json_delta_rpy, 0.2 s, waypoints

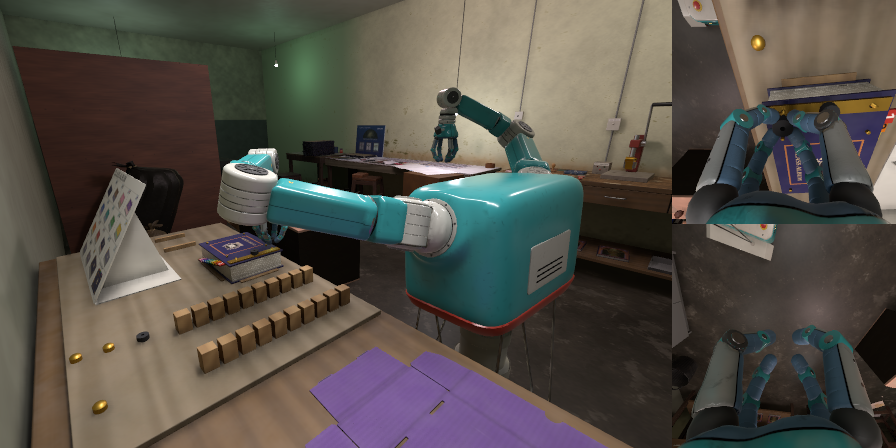R 389 -292 274, 0 -1 -100, 89 -46 0, 28, tips 0 -21 123, 21 0 123, 0 21 124, -21 0 123. L 428 410 101, -1 -1 -100, -70 71 0, 17, tips 0 14 123, 16 0 122, 0 -16 123, -14 0 123. Base. Camera -369 755 410, 78 -56 -30, -59 -81 -1

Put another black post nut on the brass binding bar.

{"right": {"position": {"x": -0.2, "y": -1.0, "z": -0.7}, "rotation": {"roll": 0.4, "pitch": 0.1, "yaw": -0.2}, "thumb": {"thumb_x": 0.0, "thumb_y": 0.0, "thumb_z": 0.2}, "index": {"index_x": -0.3, "index_y": 0.0, "index_z": -0.1}, "middle": {"middle_x": 0.0, "middle_y": -0.6, "middle_z": 0.0}, "ring": {"ring_x": -0.3, "ring_y": 0.0, "ring_z": 0.1}}, "left": {"position": {"x": 0.0, "y": 0.0, "z": -14.0}, "rotation": {"roll": -0.3, "pitch": 0.0, "yaw": 0.0}, "grip": 0.02, "thumb": {"thumb_x": 0.0, "thumb_y": -8.7, "thumb_z": -4.7}, "index": {"index_x": -13.0, "index_y": 2.0, "index_z": -7.1}, "middle": {"middle_x": 2.0, "middle_y": 13.0, "middle_z": -5.9}, "ring": {"ring_x": 12.1, "ring_y": 2.0, "ring_z": -6.0}}, "base": {"forward": -0.5, "left": 0.0, "turn_left": 0.0}}
